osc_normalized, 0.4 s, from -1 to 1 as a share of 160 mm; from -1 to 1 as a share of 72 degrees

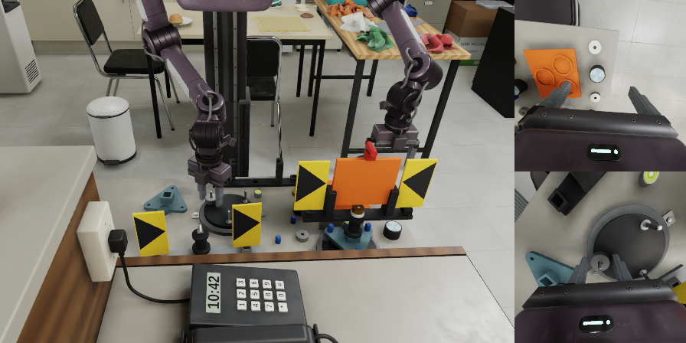R 309 -47 40, 0 0 -100, 58 82 0, 44. L 266 453 113, 0 0 -100, 0 100 0, 110. Base. Camera 1193 -2 764, -81 7 -58, 7 100 3

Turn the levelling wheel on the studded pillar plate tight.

[-0.001, -0.001, 0.003, 0.004, 0.001, 0.254, 0.19, 0.000, 0.000, 0.000, 0.000, 0.000, 0.000, -1.00, 0.000, 0.000, 0.000]
